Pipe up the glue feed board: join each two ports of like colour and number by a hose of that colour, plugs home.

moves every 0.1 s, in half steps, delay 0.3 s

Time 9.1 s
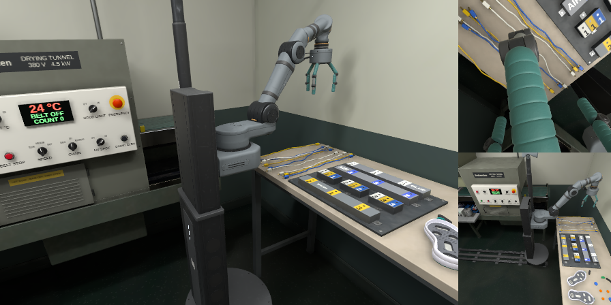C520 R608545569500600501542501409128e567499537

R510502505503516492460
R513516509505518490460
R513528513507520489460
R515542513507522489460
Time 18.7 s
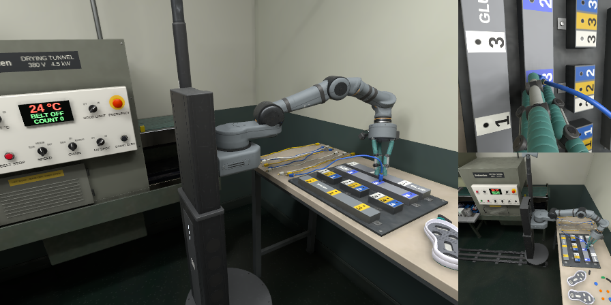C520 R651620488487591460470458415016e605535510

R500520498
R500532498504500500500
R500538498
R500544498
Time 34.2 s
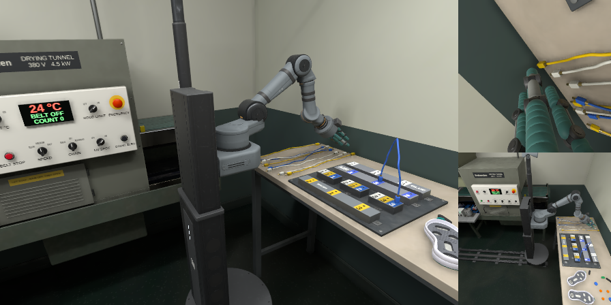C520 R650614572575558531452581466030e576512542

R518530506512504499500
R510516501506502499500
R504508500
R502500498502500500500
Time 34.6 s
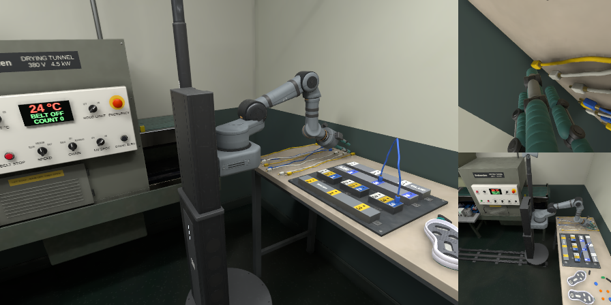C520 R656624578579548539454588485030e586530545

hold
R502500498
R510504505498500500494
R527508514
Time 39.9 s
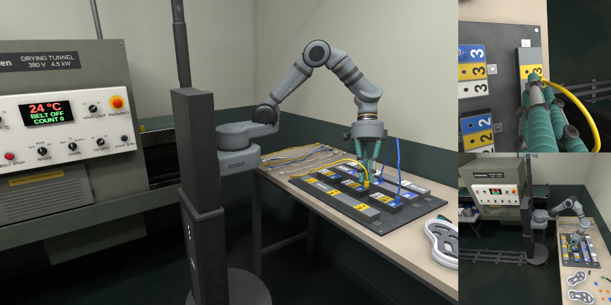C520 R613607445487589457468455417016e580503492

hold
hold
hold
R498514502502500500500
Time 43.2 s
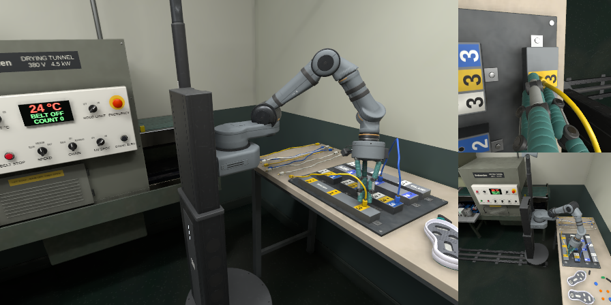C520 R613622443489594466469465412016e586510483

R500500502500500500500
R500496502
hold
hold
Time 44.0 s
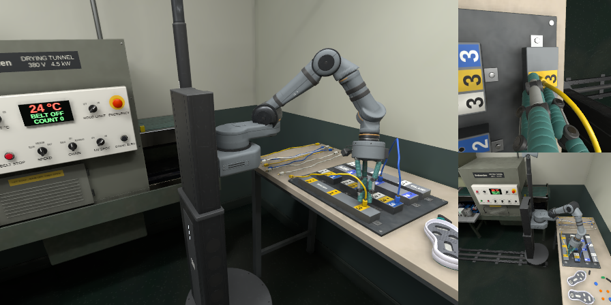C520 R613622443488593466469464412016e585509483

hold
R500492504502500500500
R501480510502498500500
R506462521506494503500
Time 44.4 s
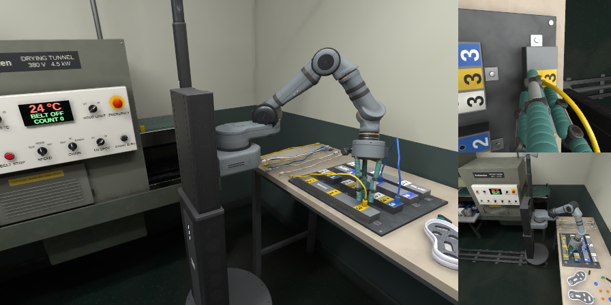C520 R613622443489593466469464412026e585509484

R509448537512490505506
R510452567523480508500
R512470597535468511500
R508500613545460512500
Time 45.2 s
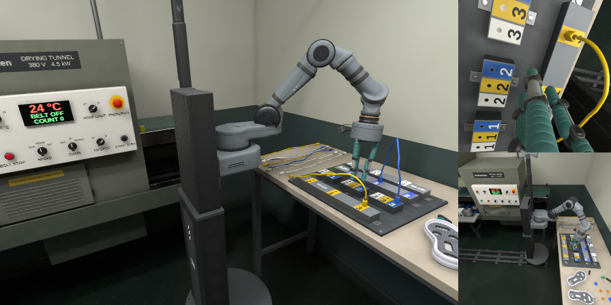C520 R615611468486599492497491400030e581502487

R425476582565468512540
R414478569563470512540
R411488558559472509533
R422502547554476507500
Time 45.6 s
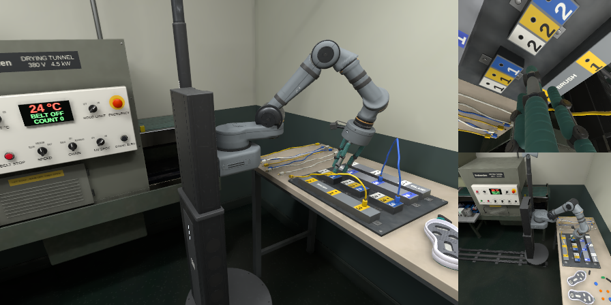C520 R605611489474593528523534409041e583503483

R443514531544480504500
R467520515530486503500
R486518505516494501500
R496510504506498501500
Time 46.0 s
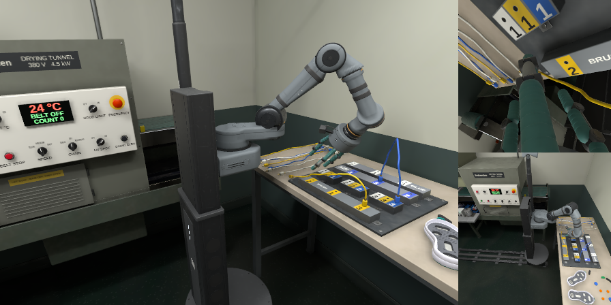C520 R588610500461574555536567435076e585506473

R498504502
hold
hold
R496502502500504500460
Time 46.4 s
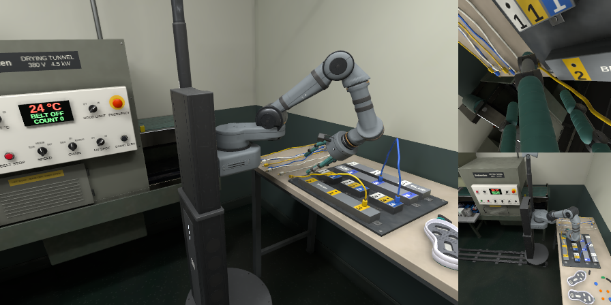C520 R585613502458567561538574445078e589512468

R490504505498508500460
R477510510496514500460
R468514519496520500460
R458522526498526498461
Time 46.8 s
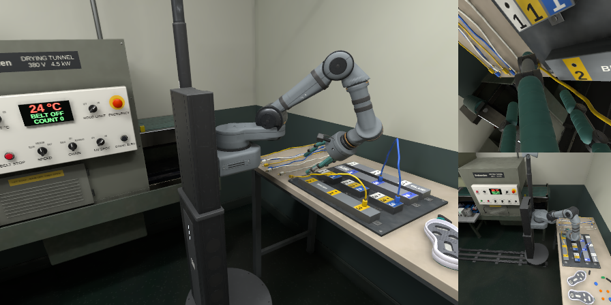C520 R585613502459567562537574444077e589512468

R451532534498530498500
R450542542498530500500
R456548546498526502500
R470542540498514500500
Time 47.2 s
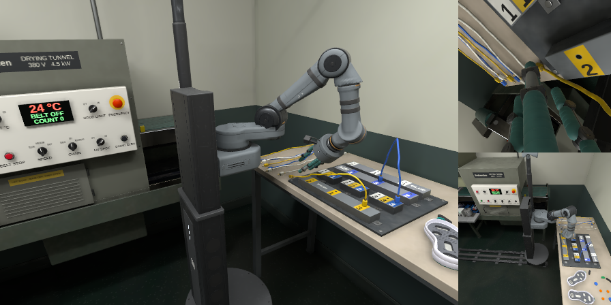C520 R577617506471569566528573437045e585510466

R483534529500506500500
R494528518
R499526510
R499518506
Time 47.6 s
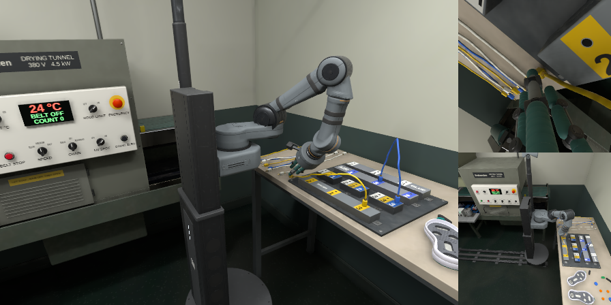C520 R569627515481569570518572433028e584516462

Re472500526
R500502498
R500502498498500500500
hold
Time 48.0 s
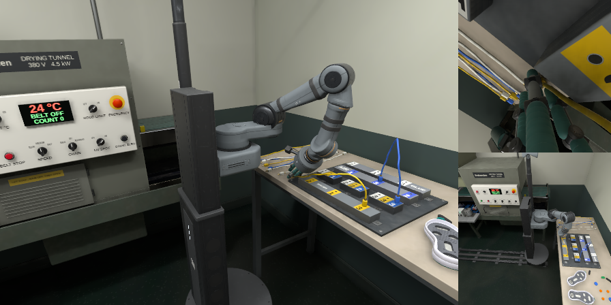C520 R568631518481569570517573434027e586521462

R500502498500500500493
hold
R500502496
hold
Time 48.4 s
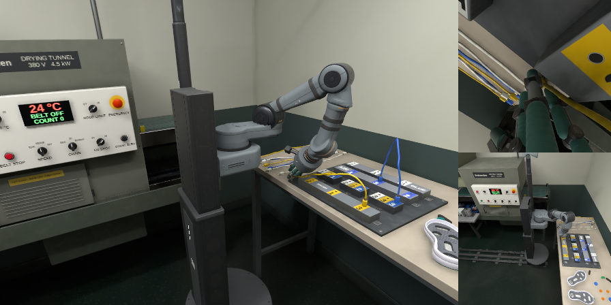C520 R568631518482569570518572433027e586521462

hold
R500500500500500500496
hold
R500500500500500500481
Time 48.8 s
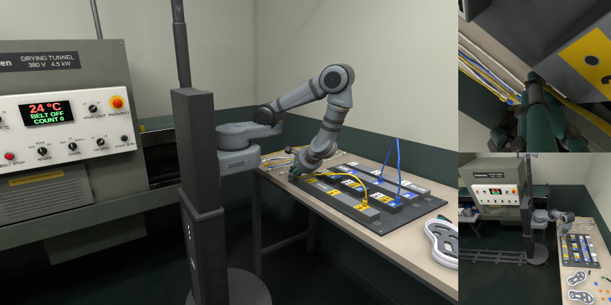C520 R568631517482569570517572433020e586522461

R500492500e489494507
R500484500e485482513
R498474500e481474514
R498468502e476468518
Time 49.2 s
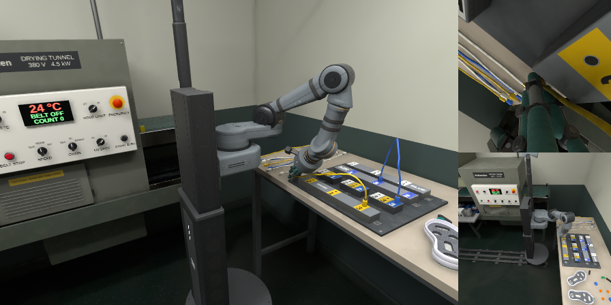C520 R568631517482569570518573433017e586522461

R500478500
hold
hold
hold
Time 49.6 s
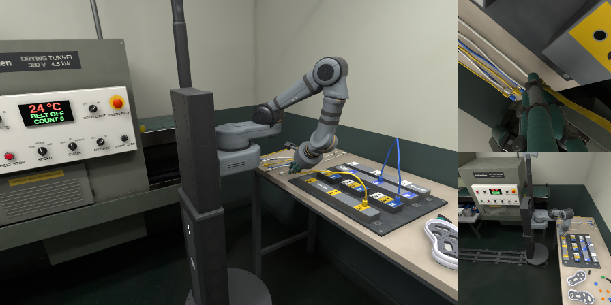C520 R568626517482569570518572433017e582516464

hold
R502490498
R505478492498500500500
R511460485494498497500e467450535
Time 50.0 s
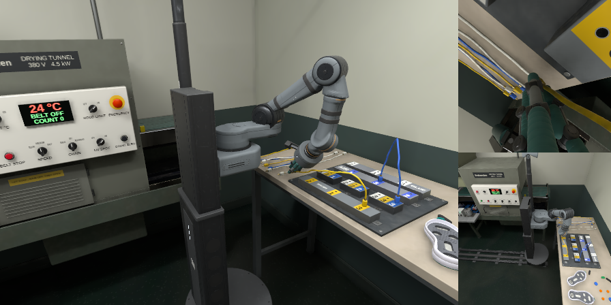C520 R568625517482569570518573433016e581515465

R524444474490496495500e451438556
R552442458485492491500e456442562
R581452441481488488500
R604476431479486488500
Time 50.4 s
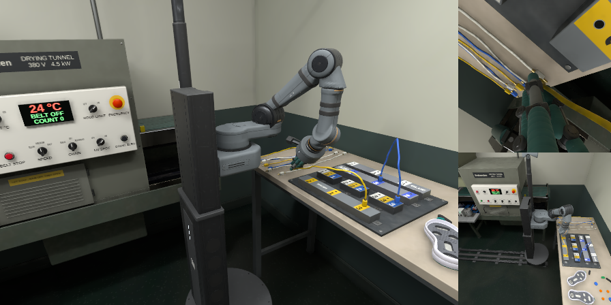C520 R570619515482571568519570431016e578509468

R617500428477486488500
R619512428473486486500
R617512424467488485500
R610504415457494482500
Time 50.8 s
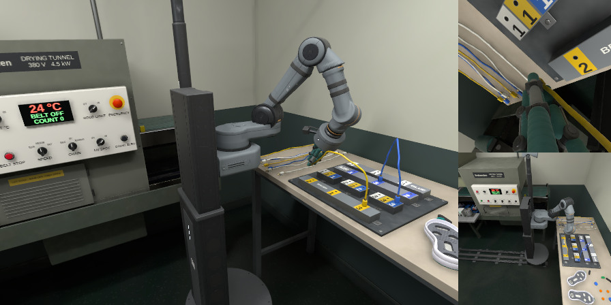C520 R588611502483582555531557424016e572500479

R603494407448500477500
R591480398440504473500
R583468395436506472500
R582466393438502474500
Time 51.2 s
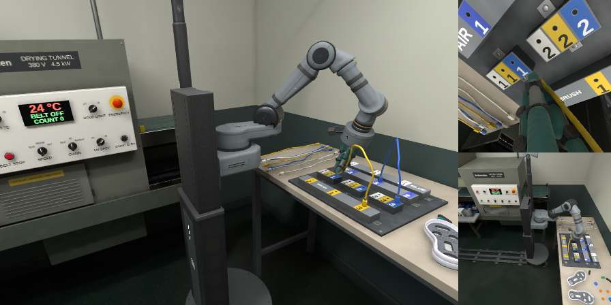C520 R612612485489595530541532415016e580504481

R579474395444498477500
R561506417455498482500
R541536445467498487500
R522542474479498492500
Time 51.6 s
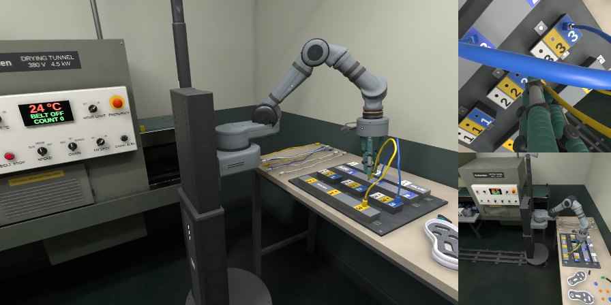C520 R629606463508599488541486410016e577501489

R511530491490498495500
R502516496
R500506498
hold
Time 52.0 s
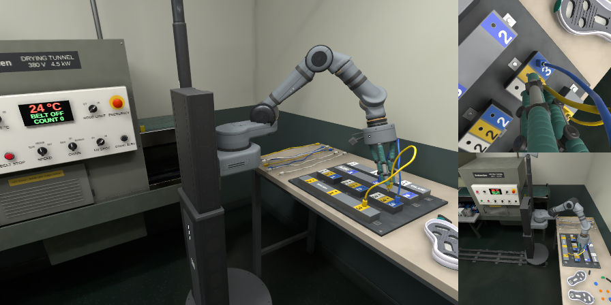C520 R637612453516594468540465415016e581506492

hold
hold
hold
R498512500498500498500
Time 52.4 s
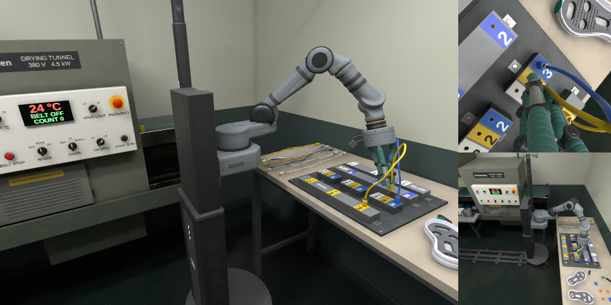C520 R637613453516593468540464416016e582507492

R498522500498500496500
R498524502
R500518502
R500518500
R500520500
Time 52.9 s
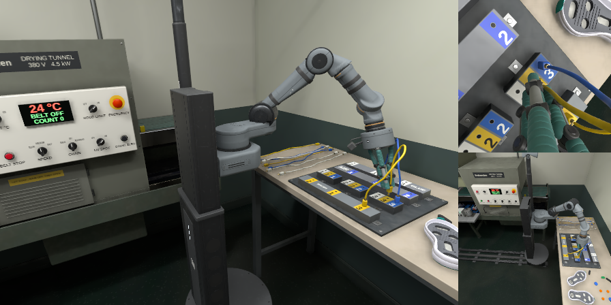C520 R637615453518593467539463416016e582508493

R500514500
R500508500
hold
hold
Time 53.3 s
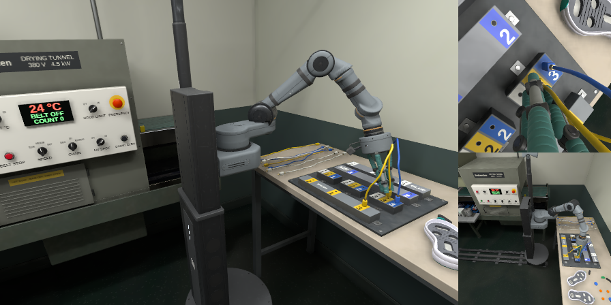C520 R637619453518593467539462416016e583510493

R500520500504500502500
R500532498
R500540498
R500544500
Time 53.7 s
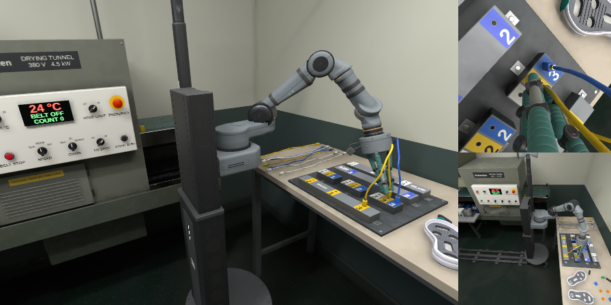C520 R637619453518592467539462416016e583511493

R500544500
hold
hold
hold
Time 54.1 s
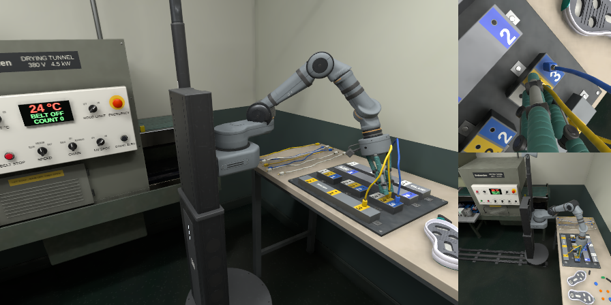C520 R637621453519592466539461416016e584512493

R500518498504500502500
R498502500500500500500
R498498500
hold
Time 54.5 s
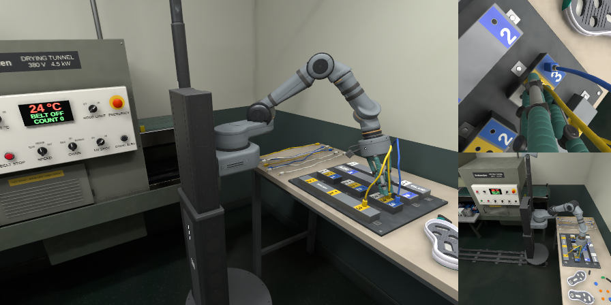C520 R637621453519592466539461416016e585513493

hold
R500496500500500500510
R498496500500500500507
hold
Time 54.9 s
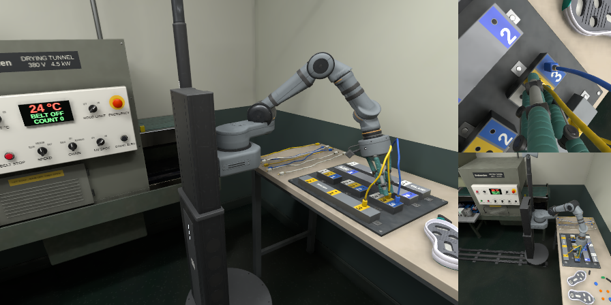C520 R637621453519592466539461416016e584512493

R500500500
R502500500
R500492504500500502500
R495480508500498504500
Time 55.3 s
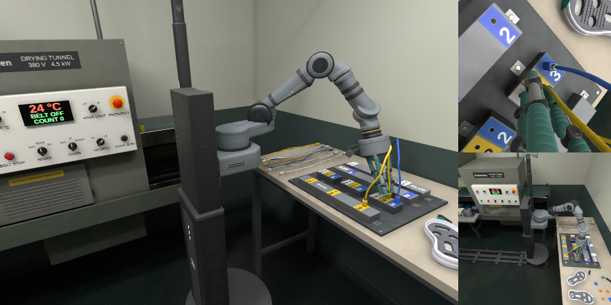C520 R637621453519592466539461416023e583511493

R491462515497496506500
R488442523497494506506
R485420533495494508500
R482402541495492510500
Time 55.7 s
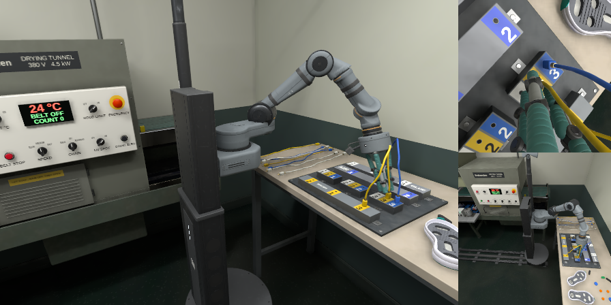C520 R636618454518592466540461417023e583510494

R482394549493492509500
R479396554491492509500
R464424569492484521500
R447460582495476538500
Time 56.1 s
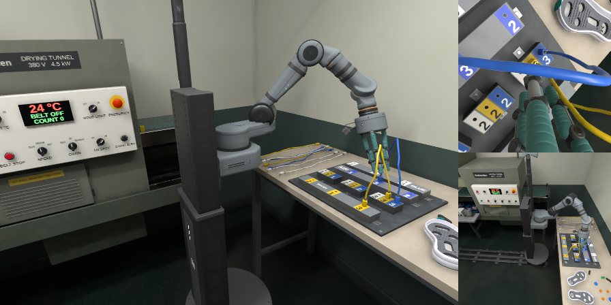C520 R633599462515592463547461421029e575501500

R439500583500470550500
R437528579505466557500
R435546575509466559500
R433552576511466559500e551538535
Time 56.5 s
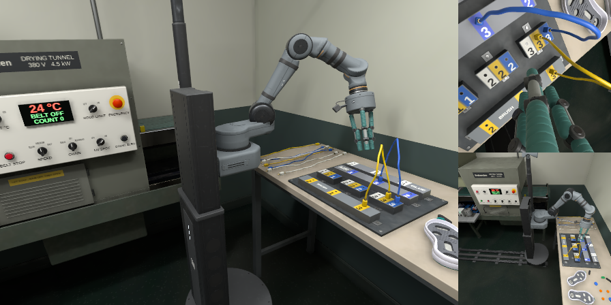C520 R624586477503592460564468431029e567495509

R435552581513464555500
R436550589515464554500
R438548591517464554500
R441548595520464552500
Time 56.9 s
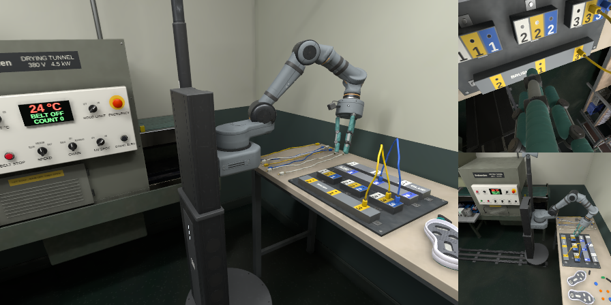C520 R609595493474589463586504450029e575500516

R443546597522466550500
R441542601524466552500
R441538595523470554500
R442536587521476554500
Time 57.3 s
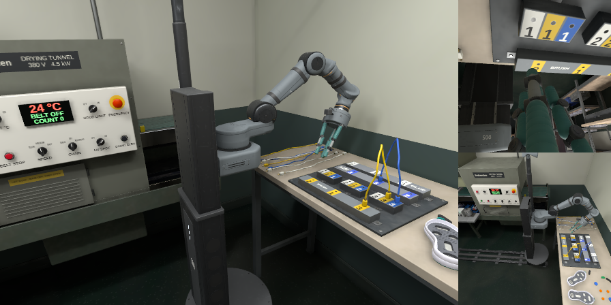C520 R596605513451579463587543477029e585511527

R442540571521480554500
R443544551520486550500
R449552528516490542500
R459556506512494529500
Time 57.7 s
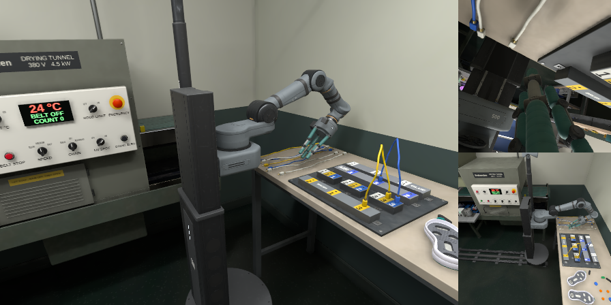C520 R583613533431560461565576504029e592529541

R472546498509498517500
R486530495505500507500
R494514495504500500500
R498506498
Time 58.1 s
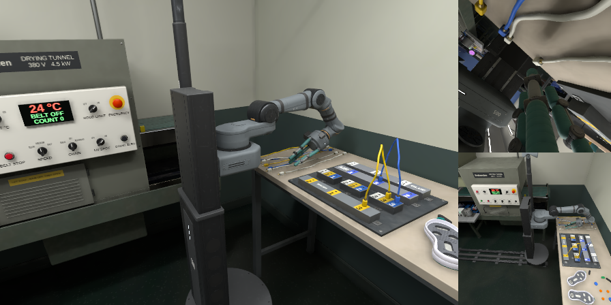C520 R572624538419543460540590516029e596550547

hold
R502500500
hold
hold
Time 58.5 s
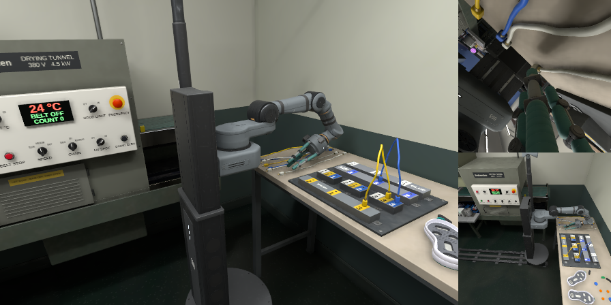C520 R571627538418542461538591518029e596553547

R483504490500500500497
R465508483
R458510480
R462512481
R473516486
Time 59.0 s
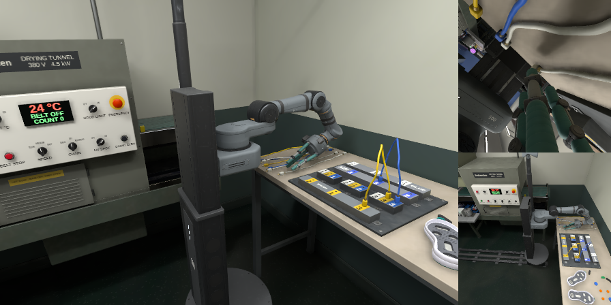C520 R569628536418542461539591518028e596552547

R485520493
R492516497
hold
hold
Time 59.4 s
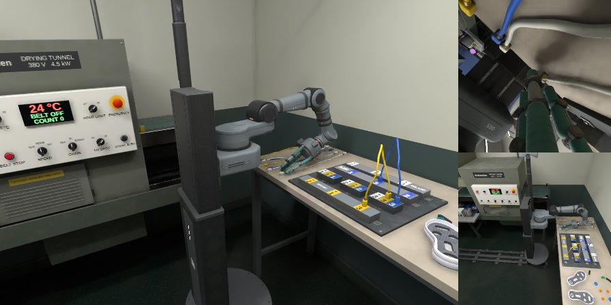C520 R562631533418543461539591518026e595549547

R500502500500500500494
R500504500500500500490
hold
hold
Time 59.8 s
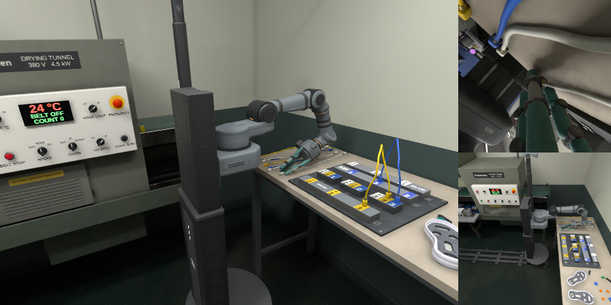C520 R561633532418542461539591518026e595550547

hold
R500498500500500500482
R500490500498500498500
R502478500498500496500
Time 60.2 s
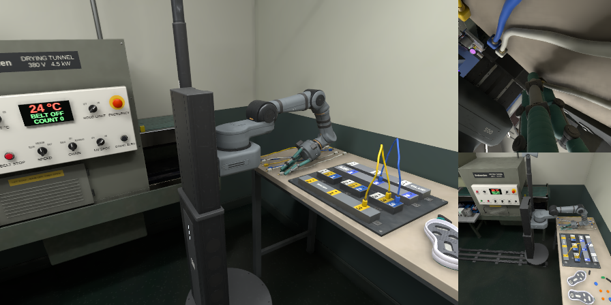C520 R561633532418542461539591518018e596551547

R506454499499502492500
R513432493497502488500
R523412484496504482500
R534400477494504479500
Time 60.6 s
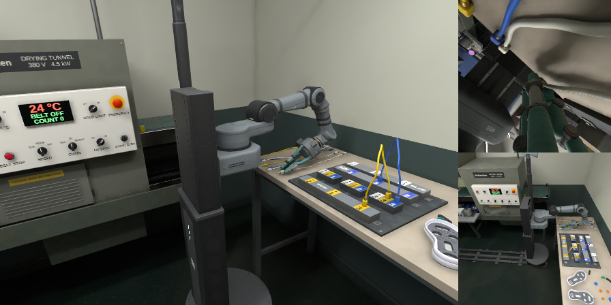C520 R561630532419544461541590517017e595548547

R547398468494506477500
R558404461494508475500e464416451
R572414452493510467500
R585430447494510459500
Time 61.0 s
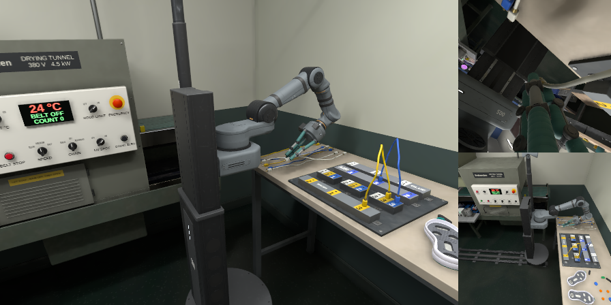C520 R567610529426556462555582514016e590526542

R597456442494510451500
R610480437497512444500
R619500442499512440500
R621510450501510440500
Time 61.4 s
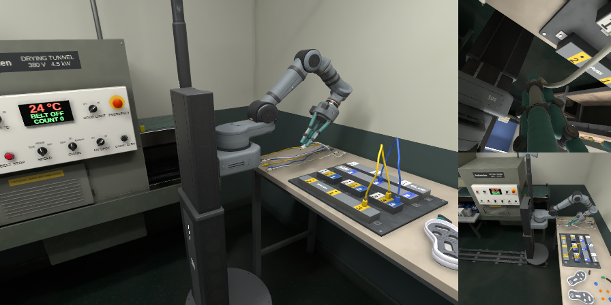C520 R584593519441573466576564507016e582508530

R628514461503510440500
R631514471505510442500
R634514480507510444500
R634514484509510449500
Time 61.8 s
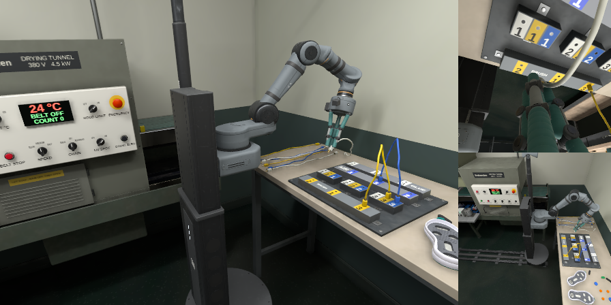C520 R609593507474592470596527499016e576501520

R632514481510510451500
R631514473510510455500
R622514458512510459500
R612518441513512465500
